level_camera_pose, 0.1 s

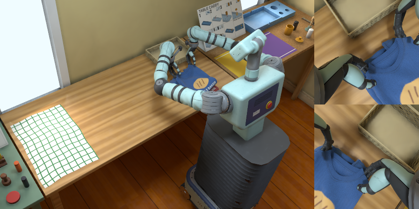R 307 1396 1665, 31 64 -70, -38 76 52, 30, tips 13 18 104, 18 61 106, 3 60 105. L 208 1400 1563, 64 63 -44, 41 -77 -49, 30, tips 13 -18 105, 18 -61 105, 4 -60 105. Base. Camera 1491, 4 73 68, 100 -6 0
R577849666531564430462576552030t500500500i500500500m500500500 L552850641564563456541423451030t500500500i500500500m500500500 B500500500

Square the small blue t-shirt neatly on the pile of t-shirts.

R576849668 L551850642564563456541423451030
